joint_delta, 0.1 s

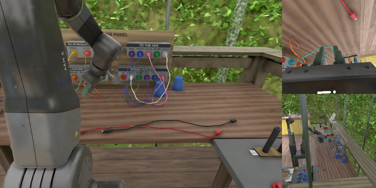R joints 4 16 101 37 57 -91, 450 35 154, 20 49 -84, -93 38 0, 24. Torso joints 380. Base. Camera -136 -151 443, 89 -7 -46, -7 -100 2

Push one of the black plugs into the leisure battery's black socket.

R570526526505540340500 B500500500
